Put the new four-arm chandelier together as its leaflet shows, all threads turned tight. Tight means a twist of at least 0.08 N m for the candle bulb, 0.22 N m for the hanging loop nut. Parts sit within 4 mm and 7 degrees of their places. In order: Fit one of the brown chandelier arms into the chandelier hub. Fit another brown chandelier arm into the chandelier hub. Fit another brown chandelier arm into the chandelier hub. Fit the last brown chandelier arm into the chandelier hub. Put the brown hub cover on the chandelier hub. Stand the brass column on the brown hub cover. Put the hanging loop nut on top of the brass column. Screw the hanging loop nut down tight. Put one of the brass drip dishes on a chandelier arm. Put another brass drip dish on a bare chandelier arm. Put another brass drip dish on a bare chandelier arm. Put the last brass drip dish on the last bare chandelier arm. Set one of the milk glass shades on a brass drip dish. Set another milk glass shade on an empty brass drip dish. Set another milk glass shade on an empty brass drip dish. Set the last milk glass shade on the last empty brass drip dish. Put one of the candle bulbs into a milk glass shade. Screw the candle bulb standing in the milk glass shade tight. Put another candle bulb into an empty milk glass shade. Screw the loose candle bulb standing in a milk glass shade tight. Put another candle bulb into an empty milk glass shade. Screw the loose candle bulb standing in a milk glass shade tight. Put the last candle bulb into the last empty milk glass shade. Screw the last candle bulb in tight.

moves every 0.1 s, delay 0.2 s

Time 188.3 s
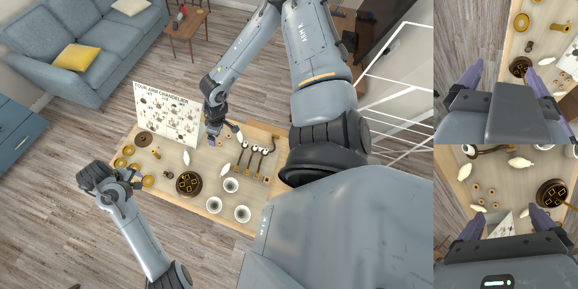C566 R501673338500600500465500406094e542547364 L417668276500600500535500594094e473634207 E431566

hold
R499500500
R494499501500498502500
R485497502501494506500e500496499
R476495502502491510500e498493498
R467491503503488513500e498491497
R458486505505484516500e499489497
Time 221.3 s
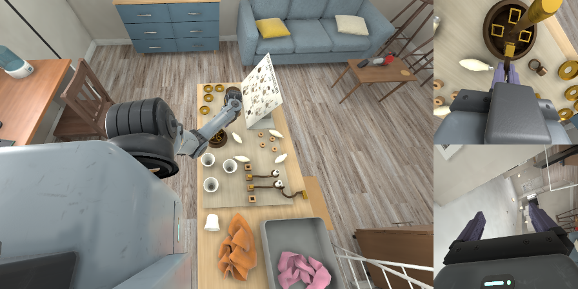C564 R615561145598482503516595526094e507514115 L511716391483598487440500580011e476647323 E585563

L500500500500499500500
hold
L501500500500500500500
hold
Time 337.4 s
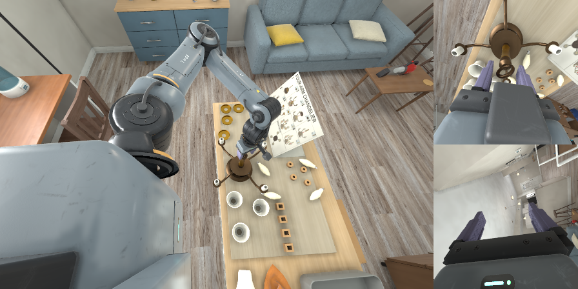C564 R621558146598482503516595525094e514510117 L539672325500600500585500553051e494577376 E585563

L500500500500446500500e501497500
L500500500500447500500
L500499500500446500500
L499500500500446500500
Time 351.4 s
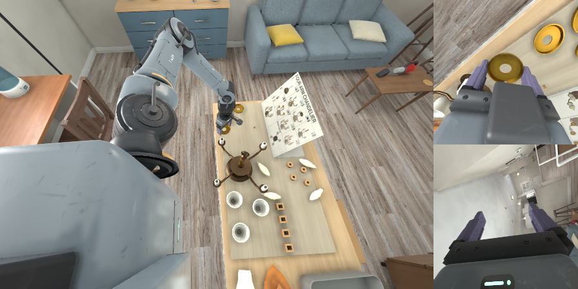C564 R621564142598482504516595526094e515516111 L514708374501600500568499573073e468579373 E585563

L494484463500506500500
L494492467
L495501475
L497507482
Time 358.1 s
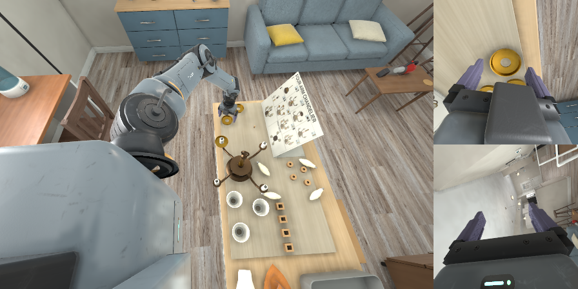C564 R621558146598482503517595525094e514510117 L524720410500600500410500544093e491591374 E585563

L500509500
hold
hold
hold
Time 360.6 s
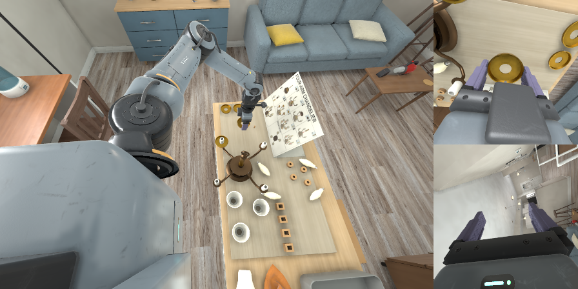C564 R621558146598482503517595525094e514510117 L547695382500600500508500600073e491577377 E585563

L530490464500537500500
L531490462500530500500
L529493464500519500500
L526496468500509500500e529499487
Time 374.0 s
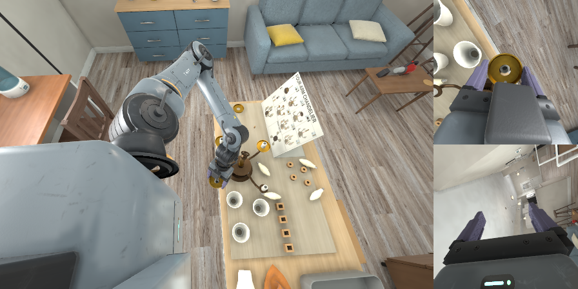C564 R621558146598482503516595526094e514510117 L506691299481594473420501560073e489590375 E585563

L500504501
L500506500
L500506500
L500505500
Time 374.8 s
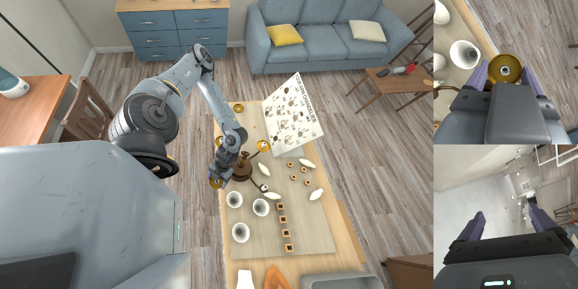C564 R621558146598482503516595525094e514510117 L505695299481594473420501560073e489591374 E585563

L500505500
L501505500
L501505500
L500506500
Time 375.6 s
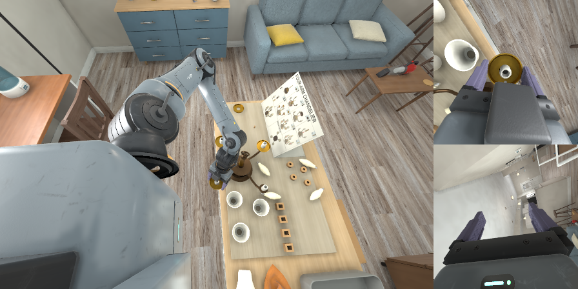C564 R621558146598482503516595525094e514510117 L506700299481594473420501560073e490594373 E585563

L500506500
L500505500
L500504501
hold
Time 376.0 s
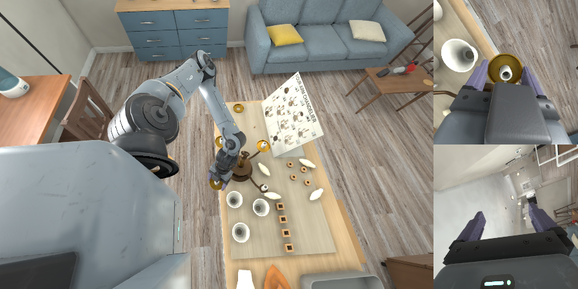C564 R621558146598482503516595525094e514510117 L506702299481594473420501560073e491595373 E585563

L500501500
hold
hold
L500501500500500500521
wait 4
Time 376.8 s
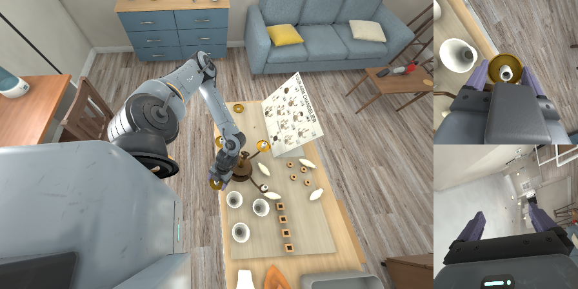C564 R621558146598482503516595526094e514510117 L506703299481594473420501560073e491596372 E585563

L500500500
hold
hold
L500495500
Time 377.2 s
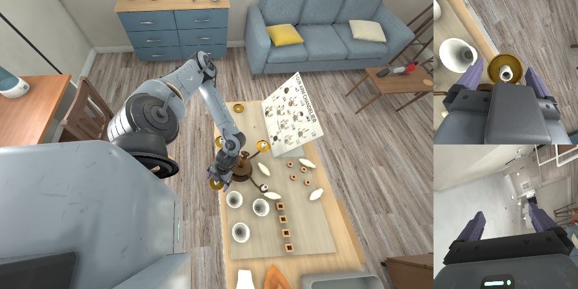C564 R621558146598482503516595526094e514510117 L506703299481594473420501560094e491596372 E585563

L500482500
L501468504500499500500
L504459515501498500500
L507460529503494501500
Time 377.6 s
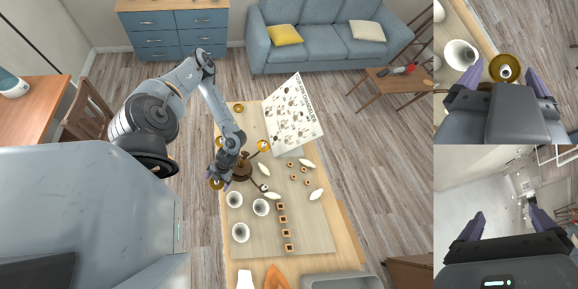C564 R621558146598482503516595525094e514510117 L506698299481594473420501560094e490594373 E585563

L512473544506487501500
L515487554508480501500
L515494556510474501500
L516496553512469500500
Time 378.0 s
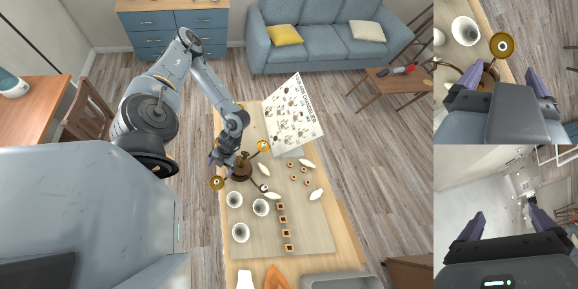C564 R621558146598482503516595526094e514510117 L510684314484596477412497547094e481581378 E585563

L515497550512466498500
L514498547511465497500
L513498545511464496500
L513498543510464495500
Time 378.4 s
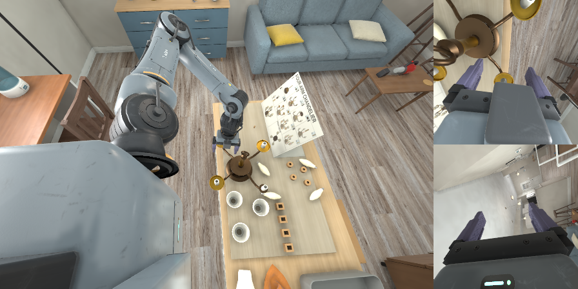C564 R621558146598482503516595525094e514510117 L517682337494599488400494500094e472572380 E585563

L513499542509463493500
L513500541508463491500
L512501541507463490500
L512503541506462489500
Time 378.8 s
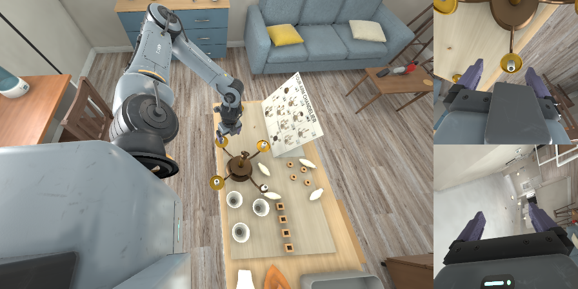C564 R621558146598482503516595526094e514510117 L523681356506600503416506446094e466567380 E585563

L512505539504463488500
Re500500500 L512506539503464486500e494501499
L512507540503464485500
L512509540502465484500
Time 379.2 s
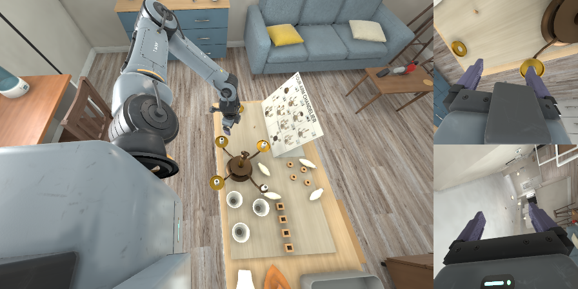C564 R621558146598482503516595526094e514510117 L528683374517597517461522411094e463565380 E585563

L512512540500466483500
L512513542499467481500
L513514544499468481500
L513515546498470481500
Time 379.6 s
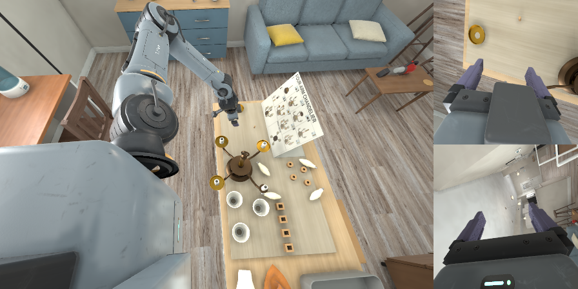C564 R621558146598482503516595526094e514510117 L534688392528591530519526405094e463567380 E585563

L515516548497473481500
L514517550497477482500
L514518548498482486500
L513519545499488490500
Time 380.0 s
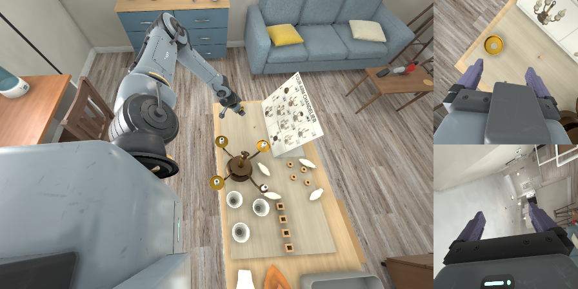C564 R621558146598482503516595526094e514510117 L540694413537583542563511423094e469573380 E585563

L512518538499494495500
L508519531499498498500
L506519522
L504517512e516518492
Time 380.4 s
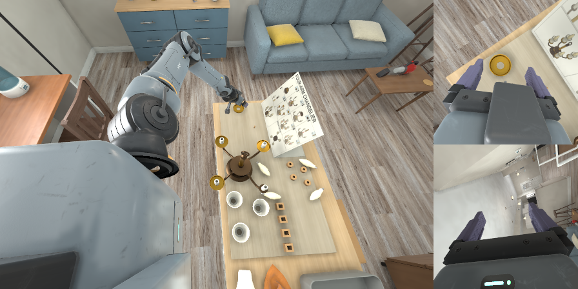C564 R621558146598482503516595526094e514510117 L545702432540579546575500434094e478584378 E585563

L502510504e511510496
L501503501
hold
hold
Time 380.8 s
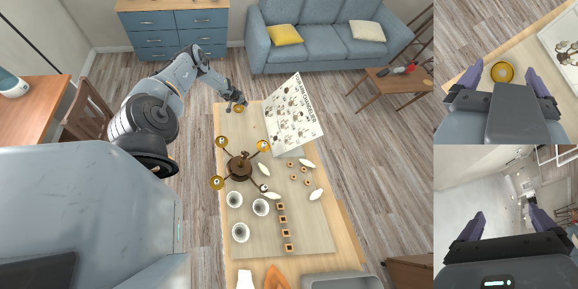C564 R621558146598482503517595526094e514510117 L547708437541579546575499434094e485591375 E585563

L500513499
L500526500
L500531498
L500527499
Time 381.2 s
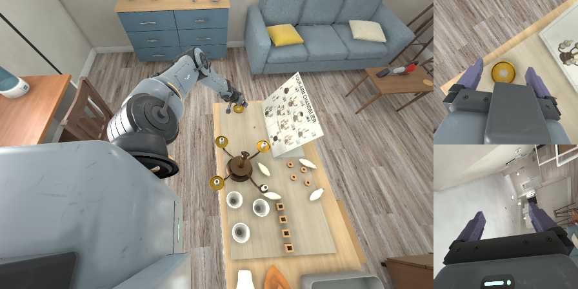C564 R621558146598482503516595526094e514510117 L547712437541579546575500434094e486594374 E585563

L499522500
L499517500
L500509500
hold
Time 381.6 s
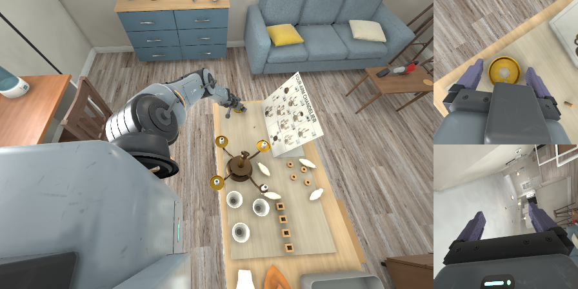C564 R621558146598482503516595526094e514510117 L547723437541579546575499434094e491607367 E585563

L500500501
hold
L500500500500500500460
L500500500500500500460
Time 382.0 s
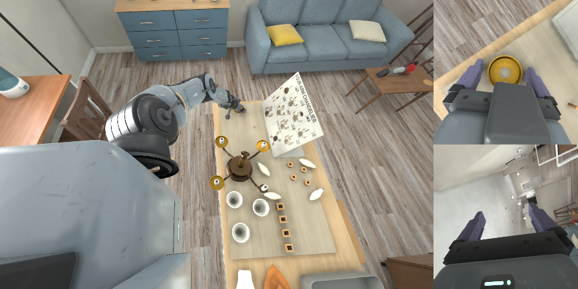C564 R621558146598482503516595526094e514510117 L546724437541579546575500434094e492610365 E585563

L500500500500500500460
L500500500
hold
L500500500500500500460
L500500500500500500490
L500500500500500500490
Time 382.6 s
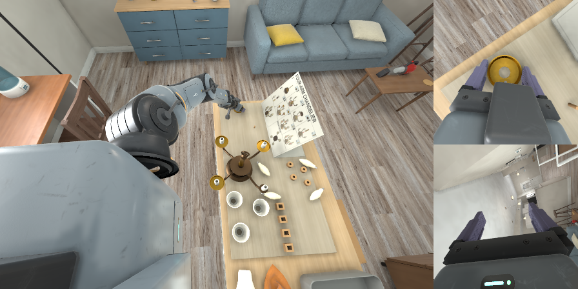C564 R621558146598482503516595526094e514510117 L547724437541579546575500434074e492610365 E585563

L500498500500500500490
L500485500
L500470501
L500458503
L501457500e484456521
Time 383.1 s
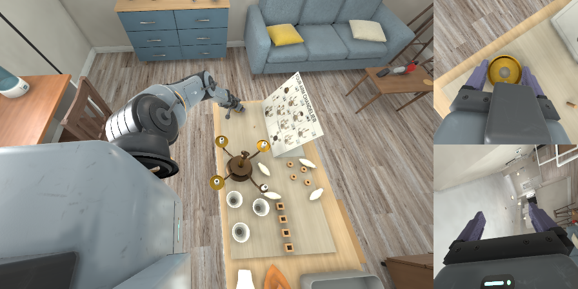C564 R621558146598482503516595525094e514510117 L547722436540579546575500434073e491606367 E585563

L501465499
L500476500
L499488500
hold
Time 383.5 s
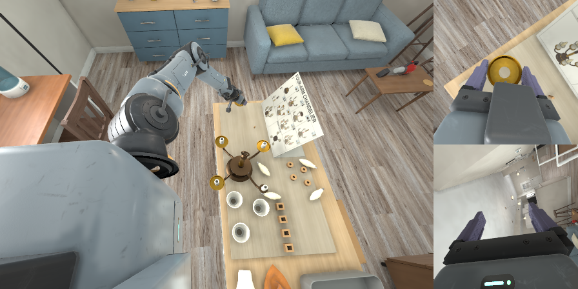C564 R621558146598482503516595526094e514510117 L547705437541579546575500434073e484589376 E585563

hold
hold
L500499500
R500495500e500495500 L500495500e500495500
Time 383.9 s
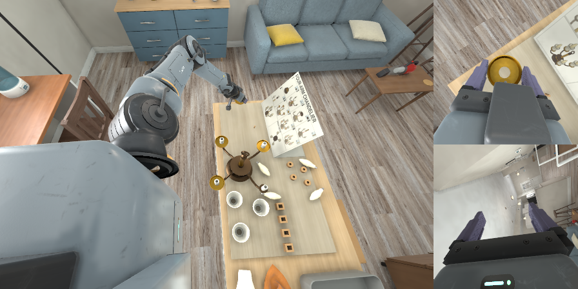C564 R621558146598482503516595525094e514510117 L547702437541579546575500434073e482586377 E585563

R500487500e500488500 L500488500e500488500
R500480500e499481500 L500480501e500481500
R500476500e497477501 L500475500e498476501
R500476500e497476501 L500475500e498476501
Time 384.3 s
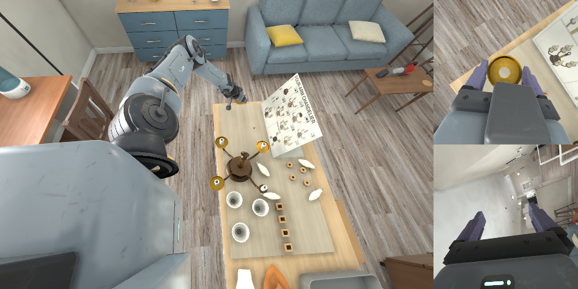C564 R621562142598482504516595526094e514515111 L542705432540579547576500435073e478591371 E585563

R500477500e498478501 L500478500e499478500
R500479500e499479500 L500480500e500480500
R500481500e501481500 L500481500e500480500
R500485500e504484499 L500484500e502483499
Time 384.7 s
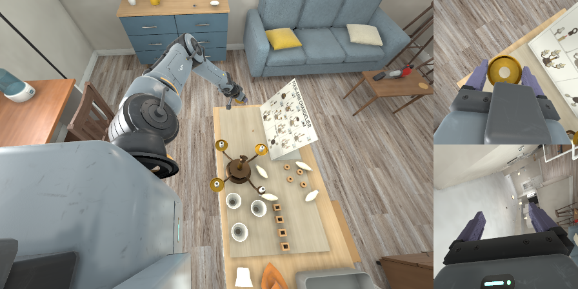C564 R615556146598482504516595526094e506510116 L537700436540579547576500435073e472586375 E585563

R500492500e506491498 Le503491498
R500498500 L500499499
hold
hold
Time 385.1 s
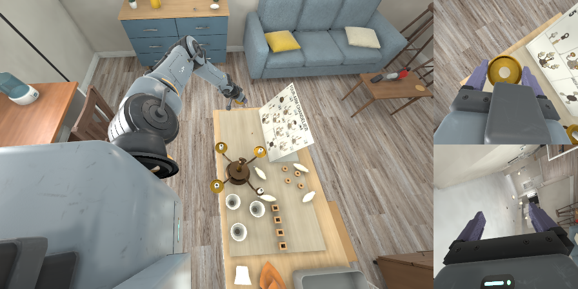C564 R616561145598482504516595526094e508513114 L538705434540579546576500435073e474589374 E585563

hold
hold
B502496500
B507487500
B512475501
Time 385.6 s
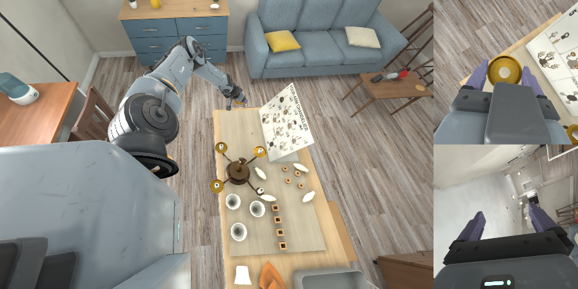C564 R616561145598482504516595526094e509514114 L538705434540579546576500435073e474589374 E585563

B517465501
B521457501
B525450501
B527446501
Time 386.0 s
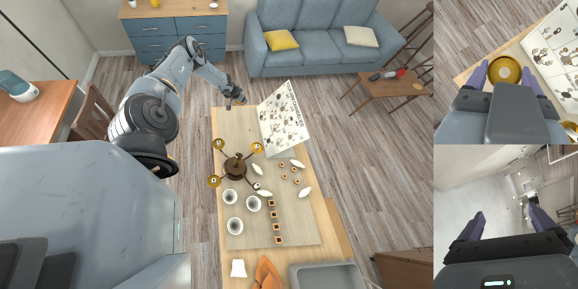C564 R616560143598482503516595526094e509512112 L539703432540579546576500435073e475588372 E585563

B528443501
B528444501
B526446501
L500499501 B524451501
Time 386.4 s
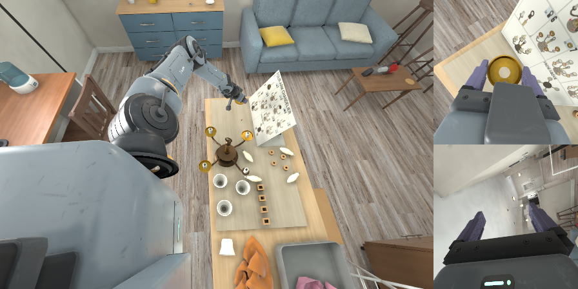C564 R619562144598482505516595526094e513514112 L539705432540579547577500436073e475590371 E585563

B521457501
B517466501
B512476500
B507486500
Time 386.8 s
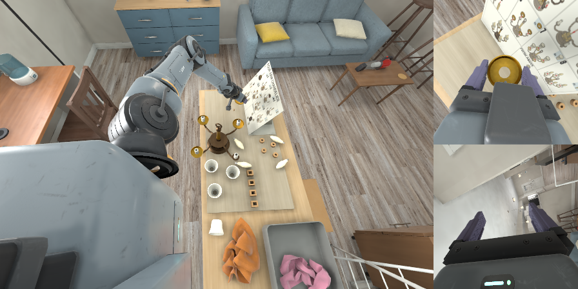C565 R617559142598482503517595525094e509512112 L542703432541579546575500434073e477588372 E585563

hold
hold
hold
hold
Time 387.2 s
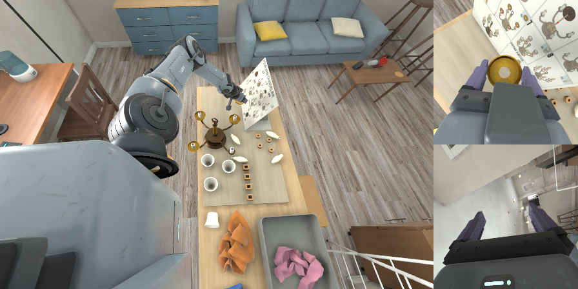C563 R617564145598482504516595526094e510517114 L539708434540579546576500435073e475592374 E585564

hold
hold
L497495485500502500500
L495489469499505501500
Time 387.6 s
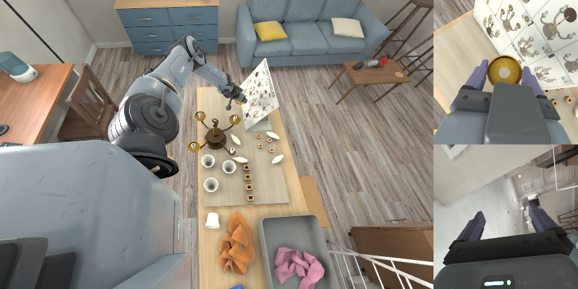C563 R617564145598482504516595526094e510517114 L539708434540579547576500435073e475592374 E585563

L493485457498511503500
L493483449498518504500
L492483446497524504500
L492485446497528504500
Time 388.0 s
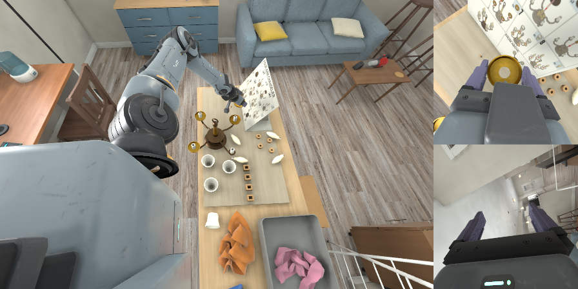C563 R617564145598482504516595526094e510517114 L537704423542580542570501429073e468585376 E585563

L493488447497531503500
L493492447498532502500
L492499448498532500500
L492506447498532498500
